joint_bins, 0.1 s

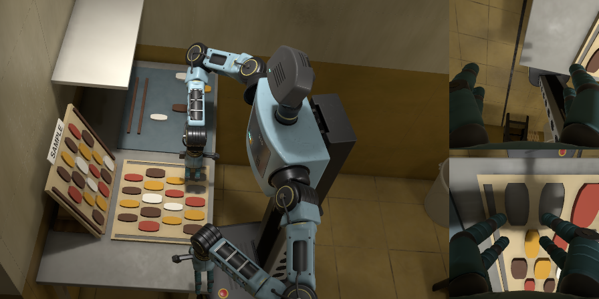R joints 51 55 -97 130 47 -76 4, 272 -158 63, 0 1 -100, 20 98 1, 44, tips 19 -30 131, 19 30 131, -19 30 131, -19 -30 131. L joints 35 80 -55 136 -110 83 -35, 322 271 171, 0 0 -100, 0 -100 0, 112, tips 19 66 131, 19 -66 131, -19 -66 131, -19 66 131. Torso joints 800. Base. Camera 524 830 1628, -20 -55 -81, -97 20 11

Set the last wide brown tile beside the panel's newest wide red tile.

128 145 128 130 130 137 116 101 128 128 128 128 128 128 128 128 128 128 128 128 128 128 128 128 128 128 128 255 128 128 128 128 128 128 128 128 128 128 128 128 128 128 128 128
